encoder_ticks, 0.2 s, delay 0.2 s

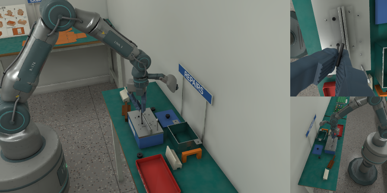R joints -17 29 106 1 45 122, 533 158 167, -1 0 -100, 96 -26 -1, 3. Torso joints 195. Base. Camera 438 -901 898, 9 84 -53, 99 -13 -3
1852,2383,3251,2054,2561,3437,3,195,0,0,2048

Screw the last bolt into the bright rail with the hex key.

1852,2381,3253,2056,2563,2817,0,195,0,0,2048
